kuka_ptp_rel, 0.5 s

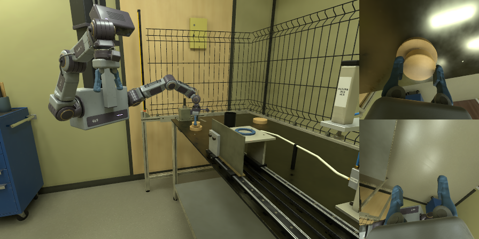R joints 150 -2 -4 49 18 -103 -20, 450 -239 1241, 0 0 -100, 0 -100 0, 72. L joints 124 37 -58 68 -47 -43 -4, 301 598 907, 0 0 -100, 34 -94 0, 60. Torso joints 450. Base. Camera 1022 -633 1294, -56 79 -25, 82 58 -1

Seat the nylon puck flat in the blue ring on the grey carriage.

L: PTP_REL {A1 13.16, A2 -3.79, A3 -1.19, A4 -4.02, A5 -1.62, A6 -15.51, A7 5.37}
L: GRIP(51.0)
